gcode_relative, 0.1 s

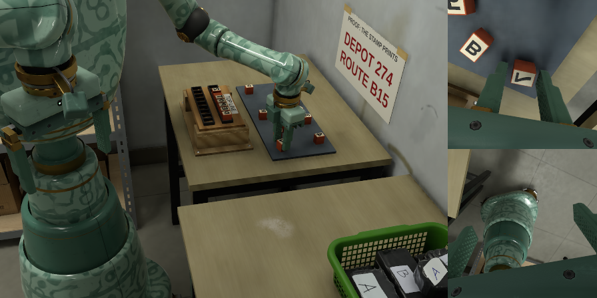R 411 -193 354, 0 0 -100, 0 -100 0, 110. L 349 446 27, -1 1 -100, 93 -36 -1, 34. Base. Camera 906 -446 760, -52 61 -59, 75 66 2

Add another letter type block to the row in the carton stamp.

T2 G91 G1 X0.0 Y0.0 Z0.0 A0.0 B0.0 C0.0 S2.2
